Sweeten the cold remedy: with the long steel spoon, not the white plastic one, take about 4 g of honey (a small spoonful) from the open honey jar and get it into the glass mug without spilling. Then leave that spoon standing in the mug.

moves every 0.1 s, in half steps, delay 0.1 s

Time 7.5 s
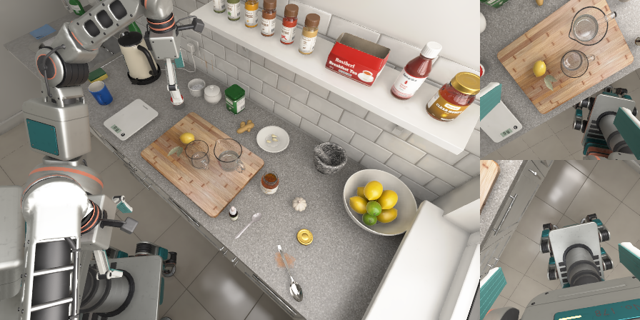C559 R423659292500600500507500400144e430618212 L451631403500600500507500400144e379608395

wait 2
L497498503
L493498506498502499500
L487496510497502497500
L481494513495504496500
L477492518494506493500
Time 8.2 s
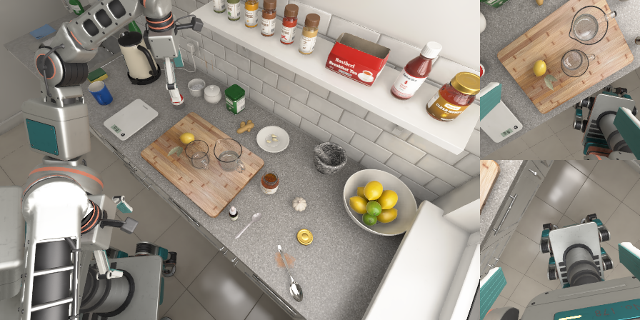C559 R423659292500600500507500400144e430618212 L450631404501600499507499400144e378608396

L471492522492508492500
L465490524492510492500
L459490528491510491500
L456492531490512489500
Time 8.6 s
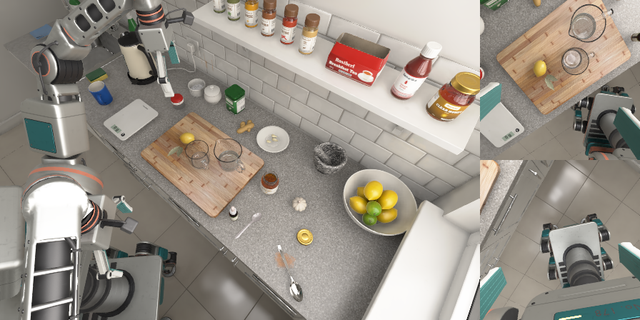C559 R423659292500600500507500400144e430618212 L445629407505600495502495400144e372610400

L451494531489514486500
L449496532487516485500
L446498533488518484500
L444502532486520483500
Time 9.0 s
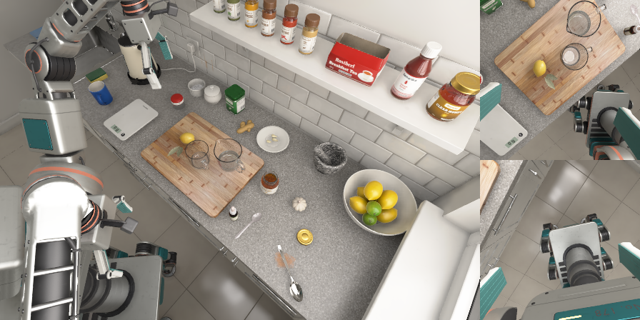C559 R423659292500600500507500400144e430618212 L437628412512599488494488401144e363613406

L442506531485524480500e432538540
L443510530484526477500e432544540
L445514526485528476500
L449518521485532476500
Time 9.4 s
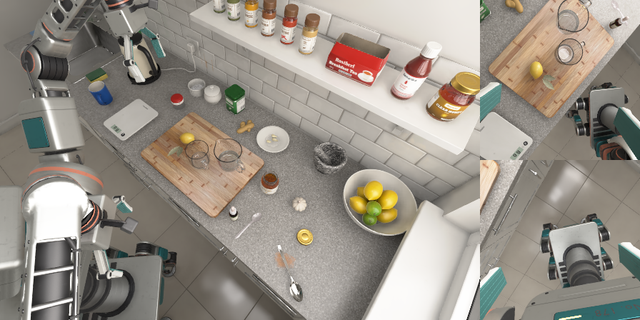C559 R423659292500600500507500400144e430618212 L427629418521595477479481404144e351620413

L451520516484534473500
L456524511484538471500
L461526505486540468500e456580544
L468528499487542466500e464582541
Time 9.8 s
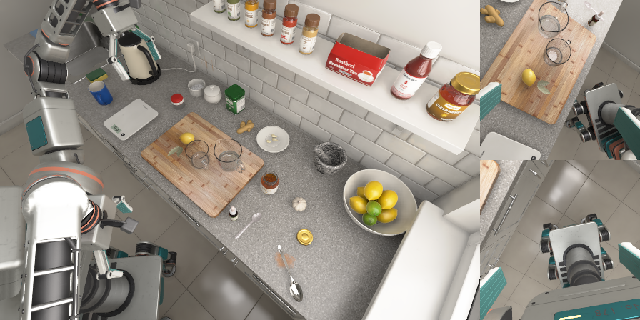C559 R423659292500600500507500400144e430618212 L419632421531588463457478412144e341632422

L474526490488546464500e476586540
L479526482489548460500e487590538
L485522474490552458500e500590535
L491518465491552457500e511590533
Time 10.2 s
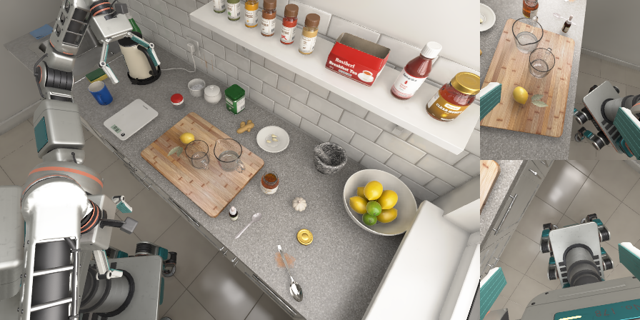C559 R423659292500600500507500400144e430618212 L414636420538576448431485429144e336647429

L495512456494554454500e526588531
L499508447495556452500e538586528
L506504442493556451500e555584524
L513496436488556453500e569578522
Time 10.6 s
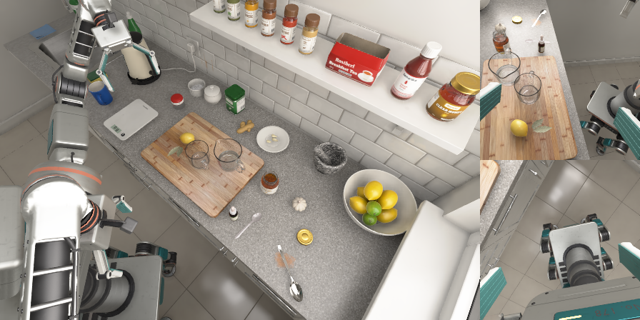C559 R423659292500600500507500400144e430618212 L412639413538563432411505455144e340663435

L519486432485556454500e591574516
L522476425484556458500e611564510
L528472418485556460500e626550501
L531466411486554463500e629538491
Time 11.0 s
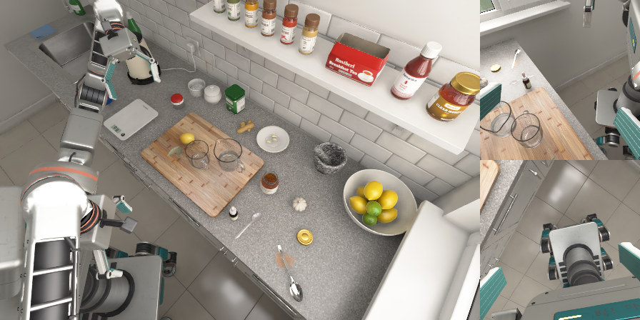C559 R423659292500600500507500400144e430618212 L415637402528548417406529484144e354676438

L527458405489554465500e633524480
L527454400491550470500e633508471
L555464402493540482500e633496463
L611492407498520505500e628490454
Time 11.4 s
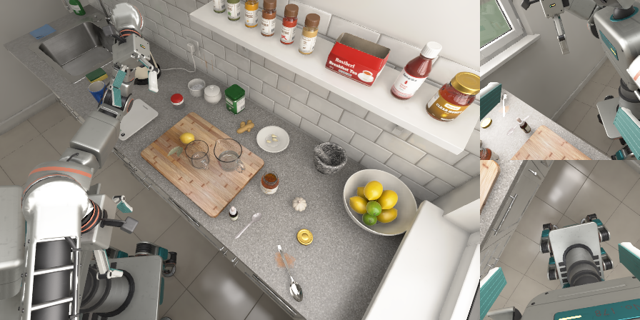C559 R423659292500600500507500400144e430618212 L420631386509539408413548512144e377681435

L662522412503500528500
L689548409511486540500
L690562403518480543500
L679572398523476541500
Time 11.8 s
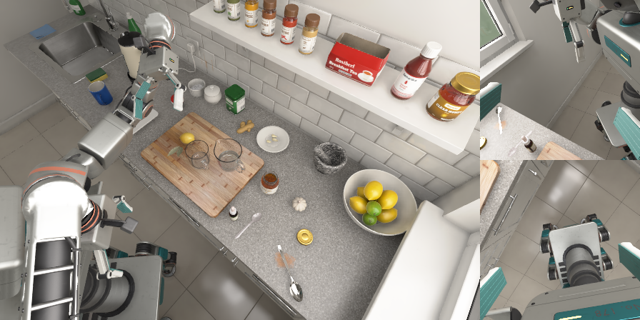C559 R423659292500600500507500400144e430618212 L443632370499540408410539518144e399678426

L664578398529474537500e585468431
L648584399534474532500e577464429
L632584405536474527500e568462430
L617584414539472521500e562464429
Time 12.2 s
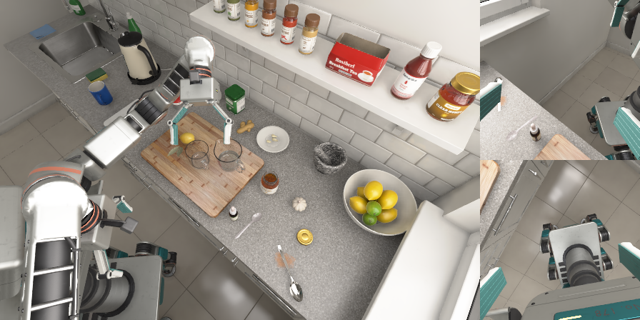C559 R423659292500600500507500400144e430618212 L472645352498554416402515511144e416671414

L604580424538472517500e552466433
L593576434540474513500e543464434
L582570444539474511500
L573564454538476508500
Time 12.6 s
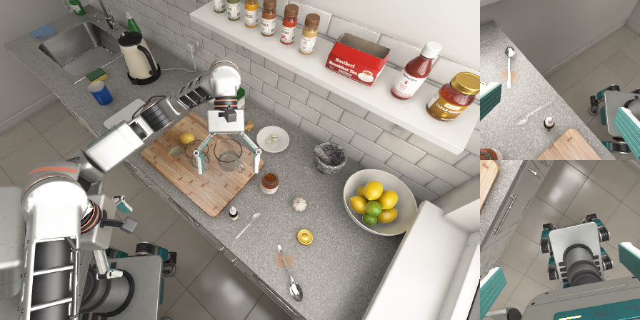C559 R423659292500600500507500400144e430618212 L490658337502572430400501499144e426664401

L565556463535476505500
L556548472532478501500
L548540480531482499500
L541532486528484497500
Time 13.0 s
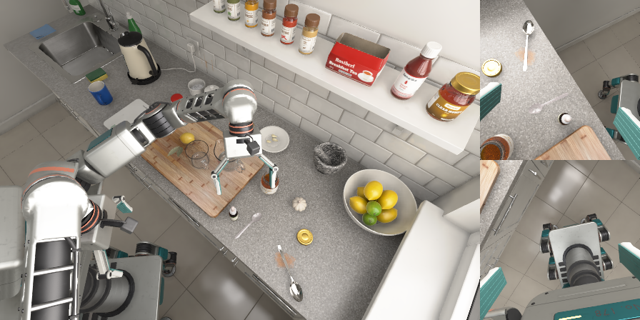C559 R423659292500600500507500400144e430618212 L502668330507585448401499486144e432659390

L535526489525486498500e507472464
L529520493521488498500e505476469
L522514494517490497500
L517510497512492497500
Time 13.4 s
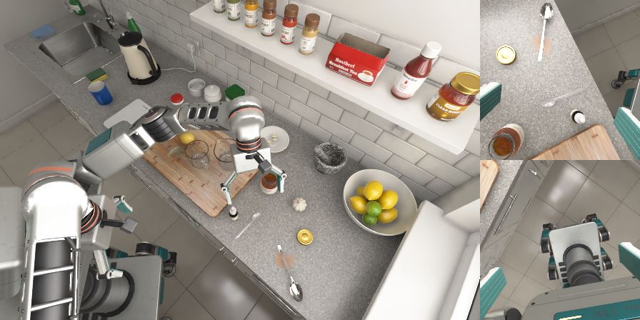C559 R423659292500600500507500400144e430618212 L508673327511592462403502478144e434654383

L512508499
L507502499504496500500
L502502501503498499500
L500500500
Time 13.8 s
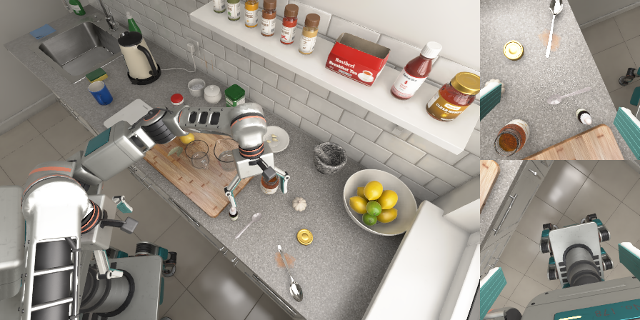C559 R423659292500600500507500400144e430618212 L511675327513594468404505474144e435653380

hold
hold
L515514480499500502474
L529528458499500502460
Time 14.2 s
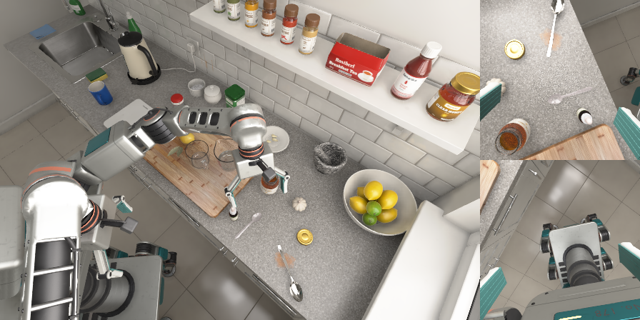C559 R423659292500600500507500400144e430618212 L511675327514594468404505474144e435653380

L547550433497500501460
L555566421498500499460
L554582419498500499460
L548592421498498499460
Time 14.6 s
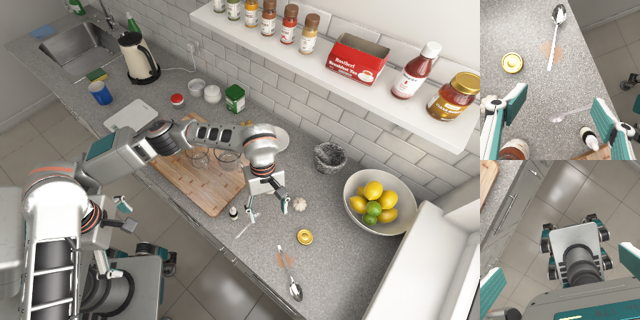C559 R423659292500600500507500400144e430618212 L518684316513594467404504474085e439656371

L540602426497498501470
L533608431497498501491
L532612438
L534612443496500498496
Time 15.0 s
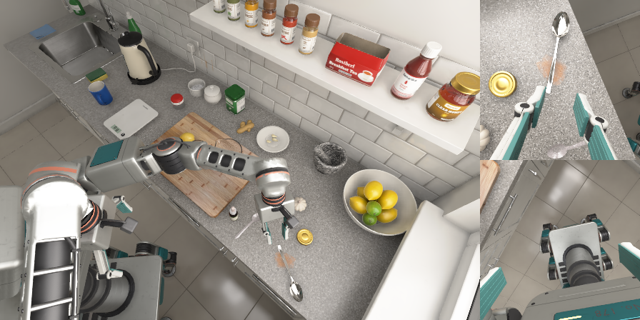C559 R423659292500600500507500400144e430618212 L525701304512593467404503473041e444665359

L539606452
L539596462495500498500
L528578477
L516560489495500496500
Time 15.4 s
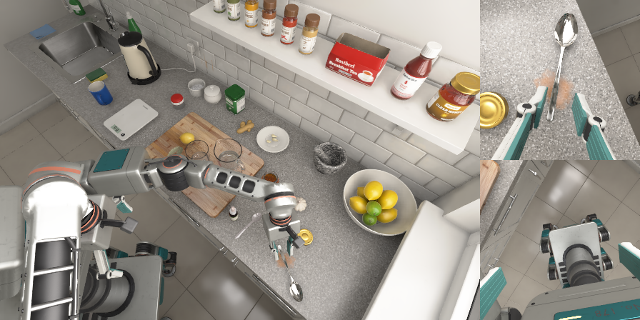C559 R423659292500600500507500400144e430618212 L531719296512593464404502473037e446674349

L508534497
L503516499499498497497
L502504501
L500502500500500500500
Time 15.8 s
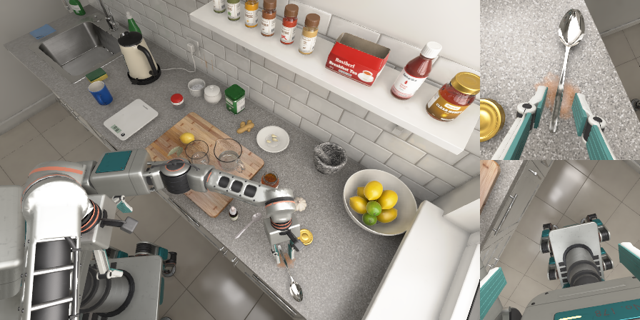C559 R423659292500600500507500400144e430618212 L533725295514592463404504473037e446678348

hold
L500500500
hold
hold
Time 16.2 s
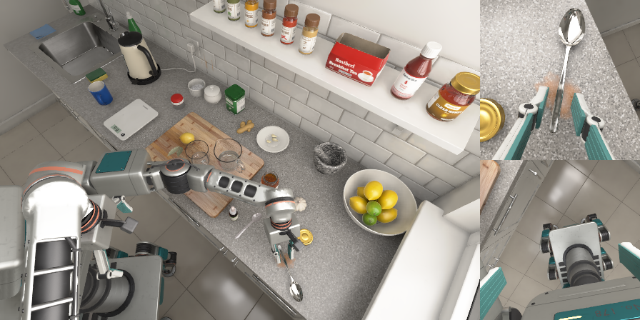C559 R423659292500600500507500400144e430618212 L533725295514592463404503473034e446679348

hold
hold
L500504500500498500500
L499508502
L499512502500496500500
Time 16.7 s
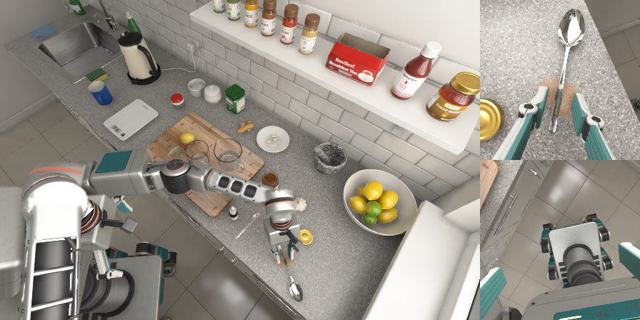C559 R423659292500600500507500400144e430618212 L533725295514592463404503473034e446679349

L501514503
L500512500
L500512500
L500512500
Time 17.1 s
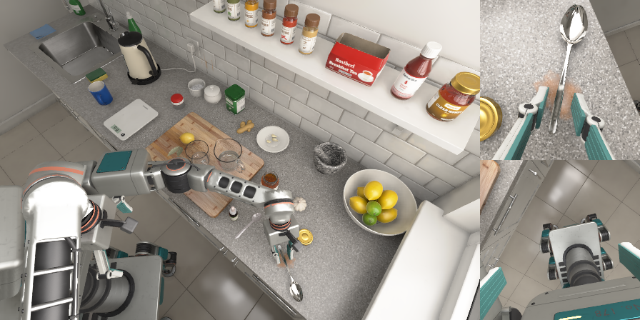C559 R423659292500600500507500400144e430618212 L533728295514592463404503471034e446680350

L501514503
L502514501
L500500500
hold
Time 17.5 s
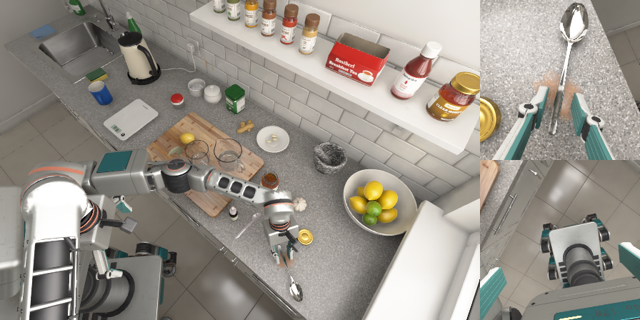C559 R422659292500600500507500400144e430618212 L533729295515592463404504471034e446681350

hold
hold
hold
hold
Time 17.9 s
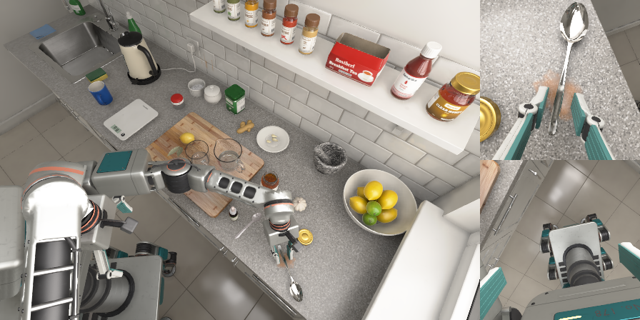C559 R423659292500600500507500400144e430618212 L533729295514592463404503471034e446681350

L502500501500500500466
hold
hold
hold
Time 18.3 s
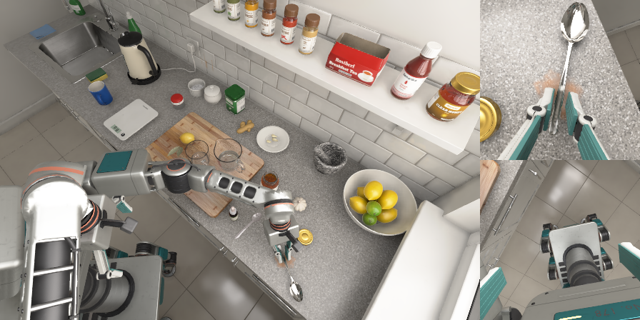C559 R423659292500600500507500400144e430618212 L533729295514592463404503471010e446681350

hold
L500504500
hold
hold
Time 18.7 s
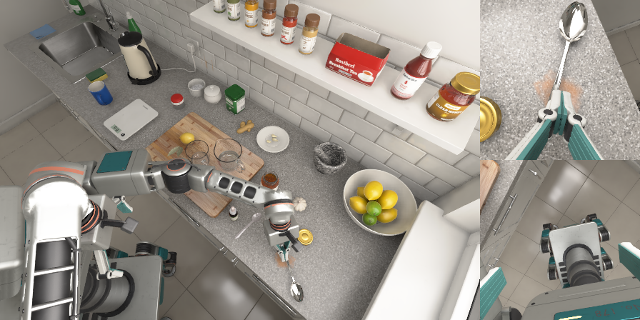C559 R423659292500600500507500400144e430618212 L533729295514592463404503471000e446681350

hold
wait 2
L500498500
L500496500
L500492500500500500537
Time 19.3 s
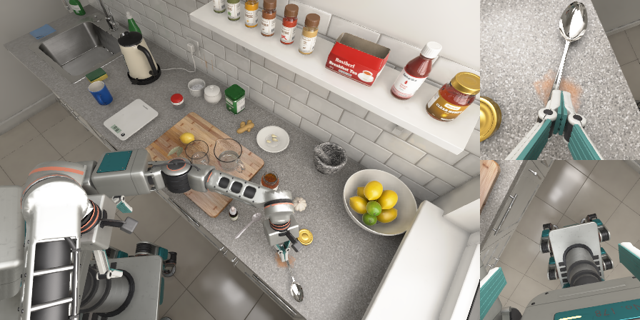C559 R423659292500600500507500400144e430618212 L533728295514592463404503471000e446681350

L502492501
L504494500501500498500
L506500501501502498500
L506504501
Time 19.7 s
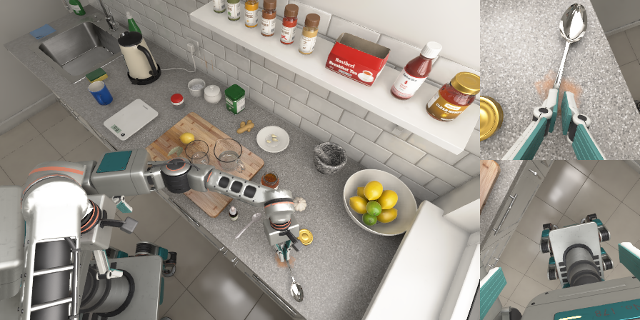C559 R423659292500600500507500400144e430618212 L533727295515592463404504471018e446680350

L504506502501502498500
L502508501
L502510501
L500510500
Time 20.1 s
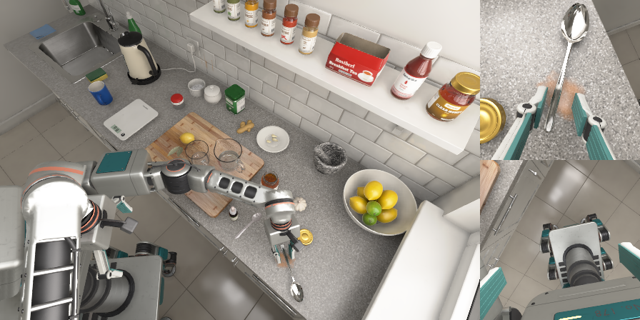C559 R423659292500600500507500400144e430618212 L534728295515592464404505472037e446680349

L500510500
L500514500
L500500500
hold
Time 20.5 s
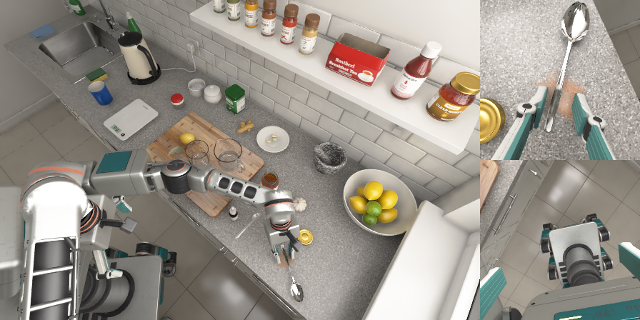C559 R423659292500600500507500400144e430618212 L534729295515592463404505472037e446681349

hold
hold
hold
hold
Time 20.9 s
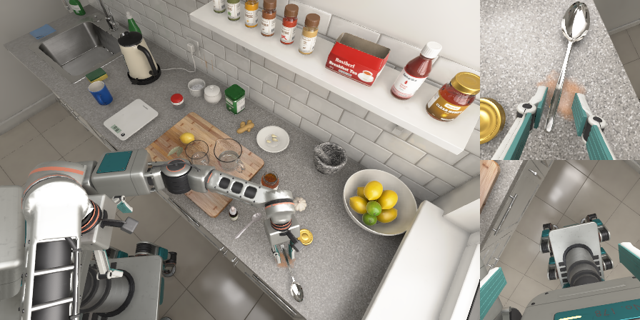C559 R423659292500600500507500400144e430618212 L534729295515592464404505472037e446681349

L502500496500500500495
L503498493500500500492
L506498487
L506500487
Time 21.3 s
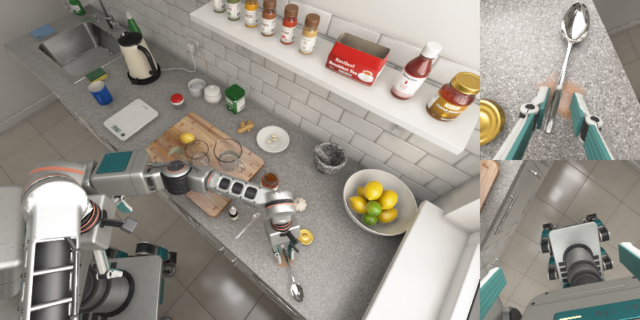C559 R423659292500600500507500400144e430618212 L534728295515592464404505472029e446680348

L504502491
L502504495
hold
hold
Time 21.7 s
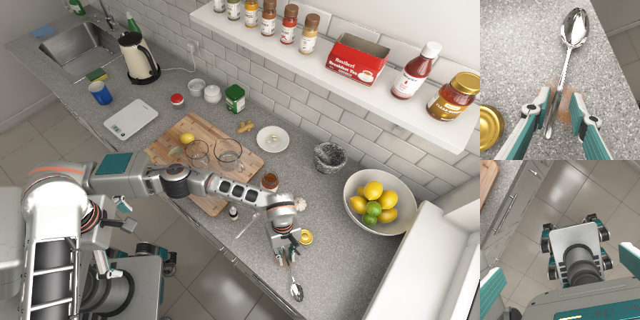C559 R423659292500600500507500400144e430618212 L535729293515592464404505472029e446679345

hold
L503500499500500500491
hold
L500502500
L500502500
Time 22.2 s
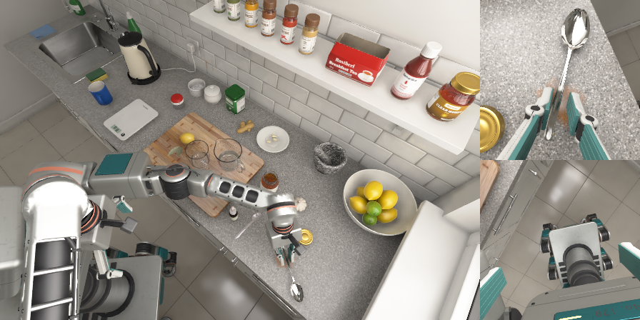C559 R423659292500600500507500400144e430618212 L535729293515592464404505472020e446679344

hold
hold
L500500500500500500480
hold
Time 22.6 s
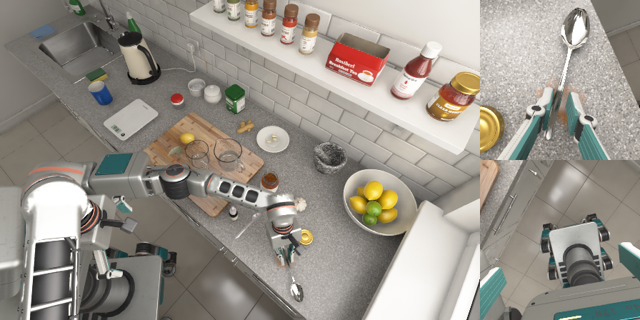C559 R423659292500600500507500400144e430618212 L535729293515592464404505472016e446679344

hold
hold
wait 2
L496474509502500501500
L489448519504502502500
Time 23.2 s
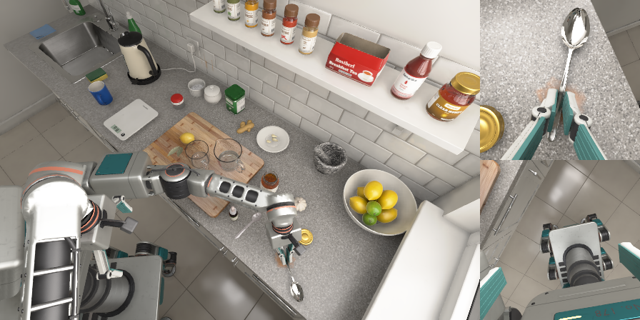C559 R423659292500600500507500400144e430618212 L535729293515592464404505472010e446679344

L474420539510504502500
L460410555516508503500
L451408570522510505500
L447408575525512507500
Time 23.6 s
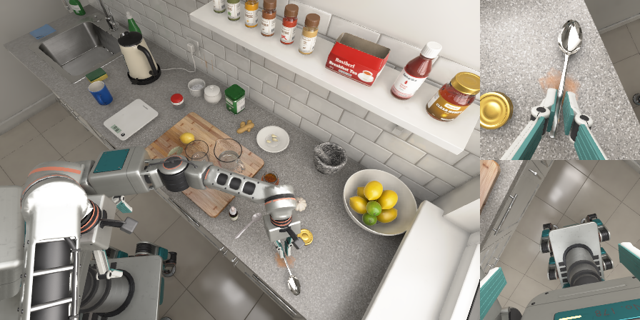C559 R423659292500600500507500400144e430618212 L531718298514594468403506475010e446673350

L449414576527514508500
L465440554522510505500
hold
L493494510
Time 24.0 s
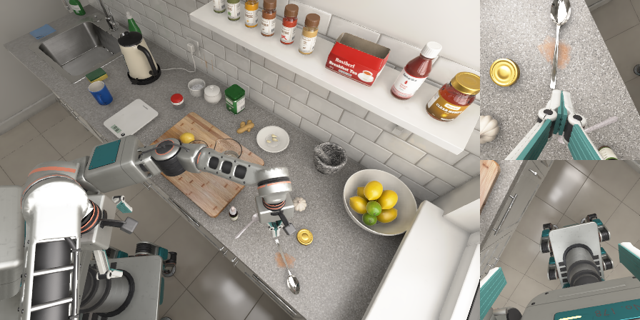C559 R423659292500600500507500400144e430618212 L524703311510598481402506482000e443662357

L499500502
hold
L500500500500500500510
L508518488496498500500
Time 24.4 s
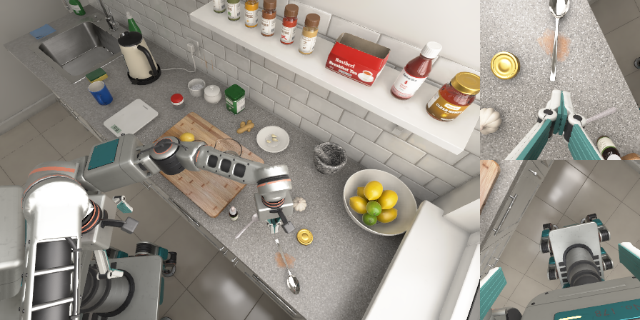C559 R423659292500600500507500400144e430618212 L523702312509598483402506483000e443661357

L519538471492494499526
L530562452487492499500
L538576438485490500509
R500500500 L538584438483490499500
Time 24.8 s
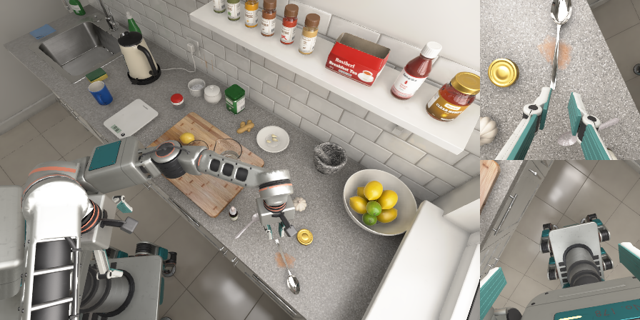C559 R423659292500600500507500400144e430618212 L525707308509597480402505480026e444664354

L535582446485490500500
L525572463487492499500
L515558480490494498500
L508538492
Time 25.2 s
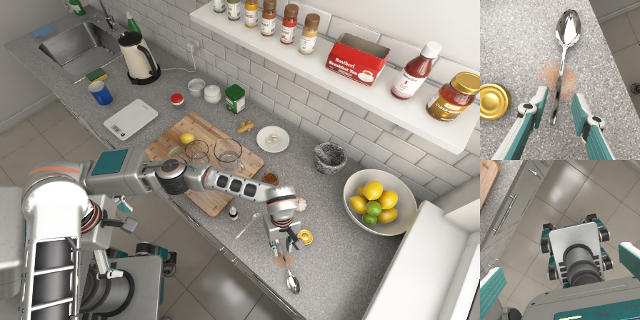C559 R423659292500600500507500400144e430618212 L531721299510595471403503475035e446673344

hold
hold
hold
hold
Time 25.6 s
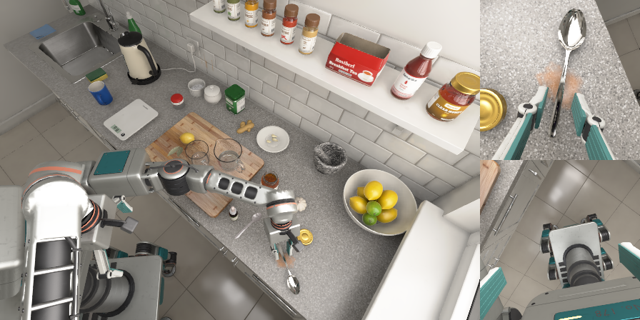C559 R423659292500600500507500400144e430618212 L532726298512594469404503473035e446676346

hold
hold
L500506500
L500512500500500500496
L500514500
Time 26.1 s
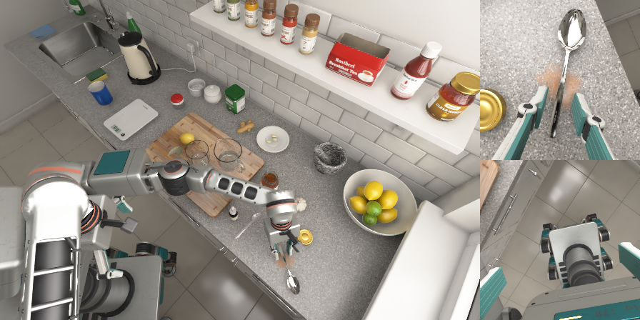C559 R423659292500600500507500400144e430618212 L532726298512594469404503473035e446676346

L500512500
hold
hold
hold
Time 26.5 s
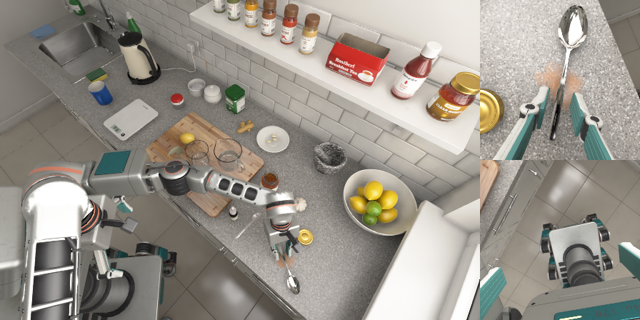C559 R423659292500600500507500400144e430618212 L532728298512594469404503473031e446678347

hold
L500502500
L500502500500500500489
hold
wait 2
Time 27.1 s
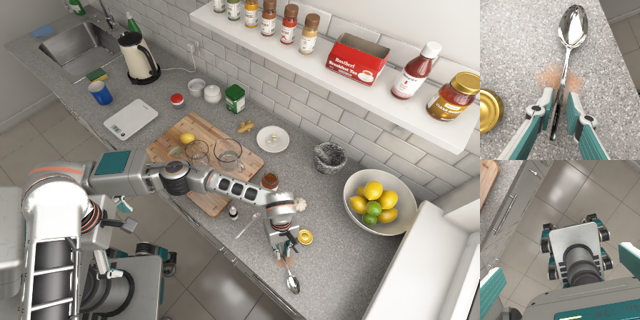C559 R423659292500600500507500400144e430618212 L532729298512594469404503473020e446678347

L500500500500500500480
hold
hold
hold
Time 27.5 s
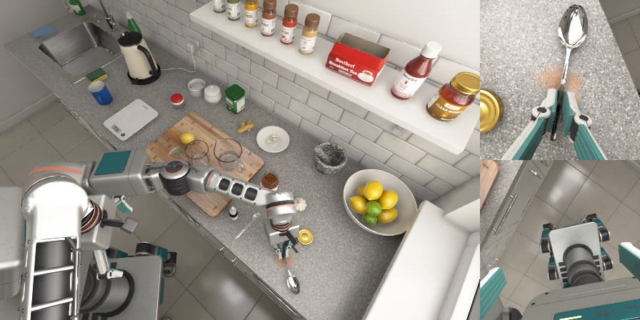C559 R423659292500600500507500400144e430618212 L532729298512594469404503473010e446678347

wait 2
L494476508503502499500
L489448519504502500500
L477420538510504502500
L463410554515508505500
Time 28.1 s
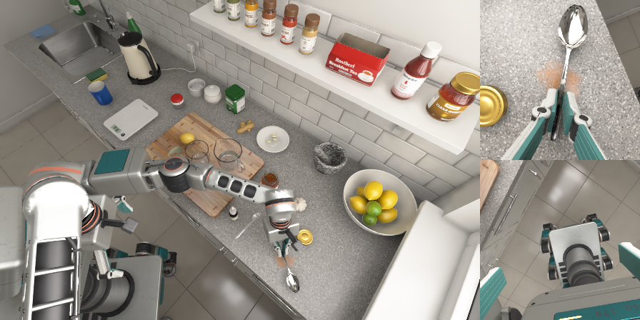C559 R423659292500600500507500400144e430618212 L531724300512595471404504474009e446676349

L453406567522510505500
L449406576527512508500
L451408581532514507500
L454410585534516506500
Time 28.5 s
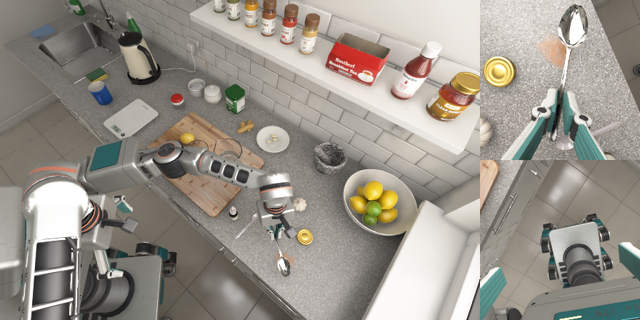C559 R423659293500600500507500400144e430618212 L524708311508598483402504480009e444665356

L460414590537516505500
L466420596539518506500
L474426598540518504500
L481432597542518503500
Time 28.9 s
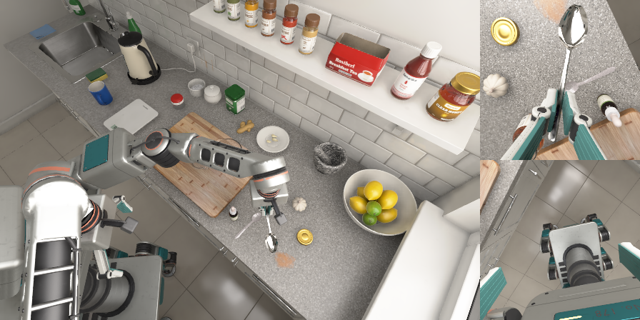C559 R423659292500600500507500400144e430618212 L517693326504600503400505491009e440652358

L488436595542518503500
L492442593543518502500
L500446590543518502500
L508452587542518499500
